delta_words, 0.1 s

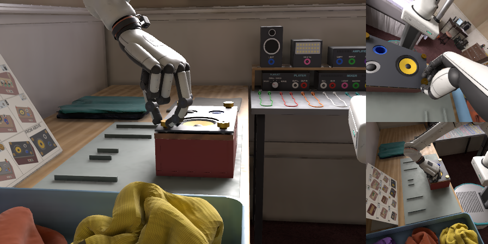R -43 209 946, -1 100 -1, 85 1 -53, 20, tips 21 46 176, 34 88 178, 9 87 178, -14 61 79, -31 59 72. Base. Camera 347, 0 23 97, 100 2 0

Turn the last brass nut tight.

R right 1 up 1 ccw 18 open 4t500498500i500501500m500501499r499500500l501500500 B500500500
